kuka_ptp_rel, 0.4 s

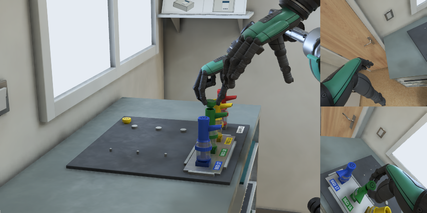R joints 131 71 -110 139 -114 71 -108, 433 -176 173, 13 4 -99, 99 2 13, 23, tips 15 26 124, 24 64 126, 6 64 125, -10 42 56, -22 42 51. L joints 111 69 -59 116 87 -103 46, 421 265 336, -1 0 -100, -100 -3 1, 96, tips 15 12 123, 21 -106 124, 4 -106 125, -13 -107 122, -28 -104 102. Torso joints 262. Base. Camera 678 1174 553, -7 -96 -28, -100 8 -2

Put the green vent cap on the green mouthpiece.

R: PTP_REL {A1 -1.87, A2 0.47, A3 -1.08, A4 0.70, A5 -3.28, A6 -1.15, A7 1.26}
R: GRIP(8.2)
R: SET_index({index_x 0.1, index_y -1.1, index_z -0.5})
L: PTP_REL {A1 0.07, A2 -0.21, A3 -0.03, A4 -0.01, A5 -0.05, A6 -0.11, A7 0.15}
